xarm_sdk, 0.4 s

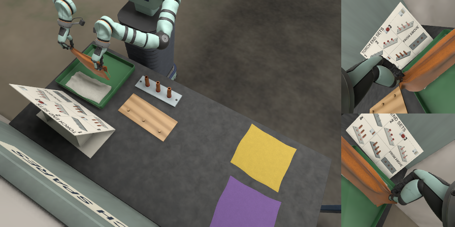R 588 -104 202, 0 0 -100, 100 -3 0, 0, tips 13 23 105, 17 35 103, 3 36 104. L 600 110 202, 0 0 -100, -100 3 0, 0, tips 9 -39 102, 18 -44 105, 3 -51 104. Base. Camera 1015 725 1028, -38 -19 -91, -48 88 2
right.set_servo_cartesian([587.5, -104.0, 202.3, -180.0, 0.0, 88.1])
right.set_gripper_position(0)
right.move_thumb(13.5, 23.0, 104.9)
right.move_index(17.3, 34.9, 102.7)
right.move_middle(3.4, 35.6, 104.0)
left.set_servo_cartesian([599.6, 110.3, 201.9, 179.9, -0.1, -91.7])
left.set_gripper_position(0)
left.move_thumb(9.1, -38.8, 102.1)
left.move_index(17.8, -43.9, 105.4)
left.move_middle(3.4, -50.8, 104.2)
base.move(0.0, 0.0, 0.0)

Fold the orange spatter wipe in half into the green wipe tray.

right.set_servo_cartesian([588.7, -105.4, 197.6, -180.0, 0.0, 88.2])
right.move_thumb(15.4, 52.4, 93.4)
right.move_index(15.0, 22.3, 94.9)
right.move_middle(4.6, 29.8, 99.8)
left.set_servo_cartesian([598.9, 109.0, 197.0, 179.9, -0.1, -91.7])
left.move_thumb(15.2, -58.6, 92.0)
left.move_index(16.2, -25.7, 96.3)
left.move_middle(3.9, -43.7, 101.0)
base.move(0.0, 0.1, 0.0)
